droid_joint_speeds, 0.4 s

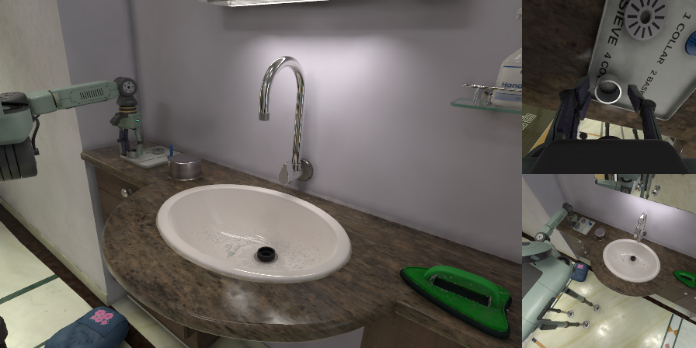R joints -77 96 83 84 85 97 154, 700 326 879, 0 0 -100, 31 -95 0, 62. Torso joints 617. Base. Camera 66 -848 1269, 73 58 -36, 64 -77 4

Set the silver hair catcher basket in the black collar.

[0.00, 0.00, 0.00, 0.00, 0.00, 0.00, 0.00, 0.70, 0.000, 0.000, 0.000, 0.000]
